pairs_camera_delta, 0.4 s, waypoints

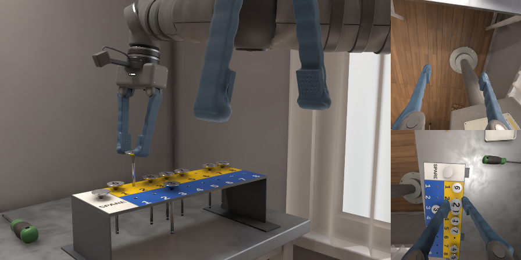R -120 35 839, -11 99 -2, -79 -8 61, 31. L 65 -25 383, 1 99 14, 75 -10 66, 124. Camera 336, 0 -99 -14

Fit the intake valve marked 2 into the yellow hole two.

R: position x=+0 y=+50 z=+7 rotation rx=+0.1 ry=+0.1 rz=+0.1 grip=-10
